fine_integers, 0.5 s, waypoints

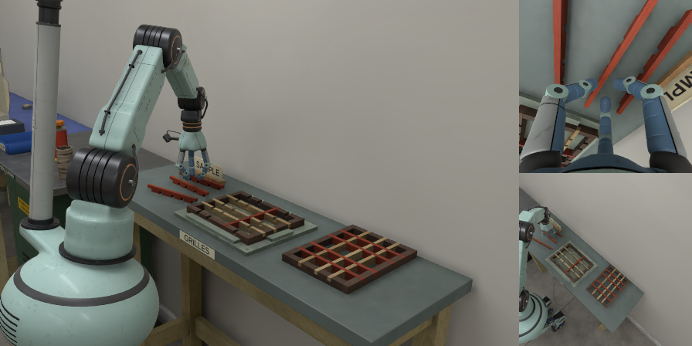R 438 340 56, 0 -1 -100, 100 3 0, 28, tips 0 -22 147, 19 11 146, -19 11 147. Base. Camera -508 -1046 633, 63 71 -32, 75 -66 3
43847,33996,5576,21890,22451,-31,2755,0,-2177,14652,1865,1069,14625,-1913,1098,14677,0,0,0

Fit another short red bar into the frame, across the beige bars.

43890,34140,2208,21928,22493,75,2727,0,-2200,14608,1844,1075,14647,-1880,1155,14607,-2,-9,0
